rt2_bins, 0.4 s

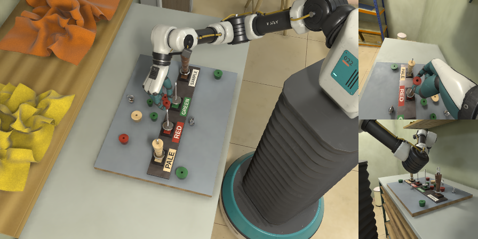R 472 -309 211, -13 35 -93, 93 36 0, 9, tips 15 30 124, 16 64 125, 7 45 63, -10 42 56, -22 41 51. Base. Camera 754 261 1162, -26 -44 -86, -86 50 0

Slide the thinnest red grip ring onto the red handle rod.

0 128 128 115 127 129 128 255 128 128 128 128 128 128 128 128 128 128 128 128 128 128 128 128 128 128
